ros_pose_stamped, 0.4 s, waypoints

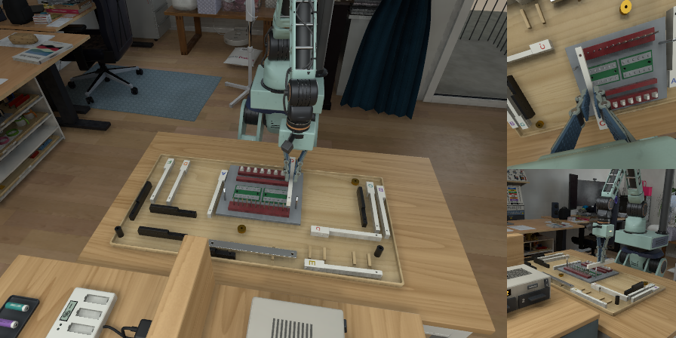R 432 74 106, 0 -1 -100, -2 -100 1, 11. Base. Camera 1150 57 779, -73 -10 -68, -14 99 0
pose: {position: {x: 0.4319, y: 0.0740, z: 0.1058}, orientation: {x: 1.000, y: -0.010, z: 0.002, w: 0.003}}
gripper: {position: 0.0108}
base: {forward: 0.0000, left: 0.0000, turn_left: 0.000}

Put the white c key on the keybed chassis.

pose: {position: {x: 0.4332, y: 0.0722, z: 0.1028}, orientation: {x: 1.000, y: -0.005, z: 0.002, w: -0.002}}
gripper: {position: 0.0000}
